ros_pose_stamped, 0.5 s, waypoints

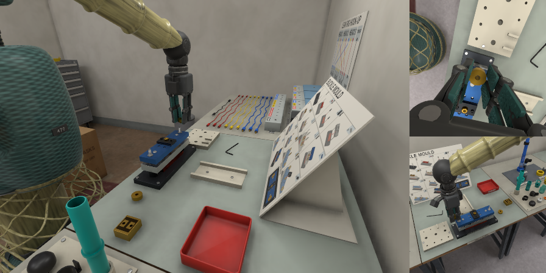R 631 118 138, -1 1 -100, 99 -12 -1, 25. Camera 896 -526 372, -25 88 -41, 97 26 -2
pose: {position: {x: 0.6311, y: 0.1178, z: 0.1379}, orientation: {x: -0.750, y: -0.662, z: 0.001, w: 0.008}}
gripper: {position: 0.0252}

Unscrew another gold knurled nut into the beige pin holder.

pose: {position: {x: 0.6417, y: 0.1919, z: 0.0639}, orientation: {x: -0.750, y: -0.662, z: 0.000, w: 0.004}}
gripper: {position: 0.0000}
